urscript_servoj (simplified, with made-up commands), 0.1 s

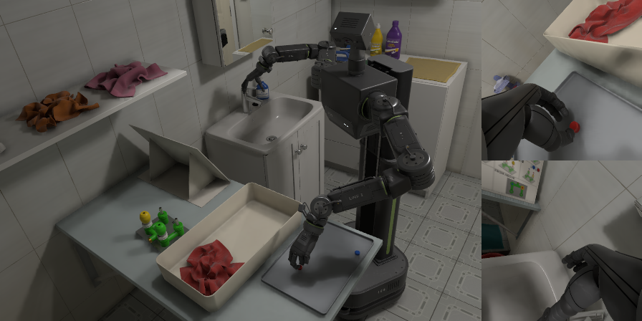R joints 92 130 -82 127 -100 64 -155, 273 -536 206, 0 0 -100, 90 -43 0, 81, tips 13 -10 103, 18 89 104, 3 90 105, -11 90 102, -24 88 86. L joints 79 72 -99 96 50 -49 64, 545 425 42, 0 0 -100, -94 -35 0, 19, tips 13 -26 103, 19 -57 104, 5 -57 104, -8 -34 55, -18 -33 49. Torso joints 743. Base. Camera 946 1211 1038, -25 -79 -55, -92 37 -11
right: servoj([1.5993, 2.2772, -1.4391, 2.2230, -1.7538, 1.1097, -2.6979])
right: rq_move(0)
right: set_thumb([0.013, -0.010, 0.103])
right: set_index([0.018, 0.089, 0.104])
right: set_middle([0.003, 0.090, 0.105])
right: set_ring([-0.011, 0.090, 0.102])
right: set_little([-0.024, 0.088, 0.086])
left: servoj([1.3765, 1.2600, -1.7216, 1.6777, 0.8666, -0.8562, 1.1101])
left: rq_move(194)
left: set_thumb([0.013, -0.026, 0.103])
left: set_index([0.019, -0.057, 0.104])
left: set_middle([0.005, -0.057, 0.104])
left: set_ring([-0.008, -0.034, 0.055])
left: set_little([-0.018, -0.033, 0.049])
set_torso([0.743])
set_base([0.000, 0.000, 0.0000])

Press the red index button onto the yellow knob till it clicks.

left: servoj([1.3554, 1.2373, -1.7255, 1.6483, 0.8499, -0.8401, 1.1322])
left: rq_move(183)
left: set_thumb([0.012, -0.020, 0.104])
left: set_index([0.019, -0.059, 0.105])
left: set_middle([0.006, -0.058, 0.105])
left: set_ring([-0.008, -0.034, 0.056])
left: set_little([-0.018, -0.033, 0.050])
set_base([0.000, 0.000, -0.0001])
